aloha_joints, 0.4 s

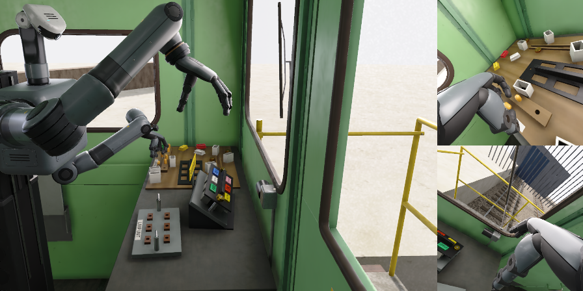R joints 80 65 -35 95 -108 100 -139, 562 -152 429, 0 0 -100, 100 0 0, 96, tips 17 -13 122, 29 106 123, 6 107 125, -18 107 121. L joints -21 -7 25 140 -14 -88 38, 298 478 61, 11 -8 -99, -35 -94 3, 15, tips 18 -24 107, 26 -66 107, 6 -44 73, -13 -40 65. Torso joints 686. Base. Camera 655 -1095 639, -5 95 -31, 100 6 1
[-0.361, -0.125, 0.429, 2.439, -0.238, -1.527, 0.669, 0.16, 0.018, -0.024, 0.107, 0.026, -0.066, 0.107, 0.006, -0.044, 0.073, -0.013, -0.040, 0.065, 1.400, 1.129, -0.603, 1.653, -1.881, 1.740, -2.430, 1.00, 0.017, -0.013, 0.122, 0.029, 0.106, 0.123, 0.006, 0.107, 0.125, -0.018, 0.107, 0.121, 0.686, 0.000, 0.000, 0.000]

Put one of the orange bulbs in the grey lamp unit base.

[-0.350, -0.042, 0.336, 2.343, -0.422, -1.653, 1.175, 0.25, 0.018, -0.019, 0.107, 0.027, -0.074, 0.109, 0.006, -0.043, 0.075, -0.013, -0.041, 0.067, 1.398, 1.129, -0.603, 1.656, -1.882, 1.739, -2.429, 1.00, 0.017, -0.013, 0.122, 0.029, 0.106, 0.124, 0.006, 0.107, 0.125, -0.018, 0.107, 0.121, 0.687, 0.000, 0.000, 0.000]
